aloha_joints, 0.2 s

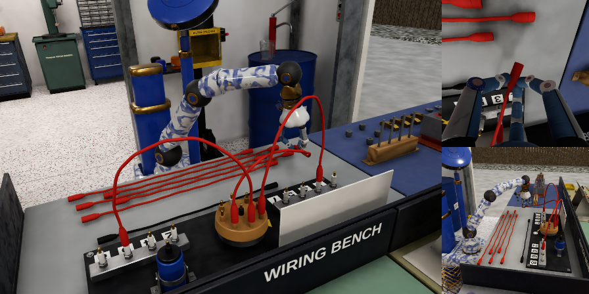R joints -27 27 16 53 1 93 -18, 469 334 95, 1 19 -98, 53 83 17, 8, tips 0 -18 146, 6 7 143, -5 7 143. Torso joints 267. Base. Camera 1258 -283 592, -82 36 -45, 42 91 -4
[-0.466, 0.478, 0.273, 0.931, 0.009, 1.615, -0.312, 0.06, 0.000, -0.018, 0.146, 0.006, 0.007, 0.143, -0.005, 0.007, 0.143, 0.267, 0.000, 0.000, 0.000]

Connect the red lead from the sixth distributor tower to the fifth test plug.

[-0.484, 0.414, 0.250, 0.969, -0.099, 1.559, -0.379, 0.04, -0.001, 0.008, 0.131, -0.001, -0.012, 0.134, 0.008, -0.009, 0.129, 0.267, 0.000, 0.000, 0.000]
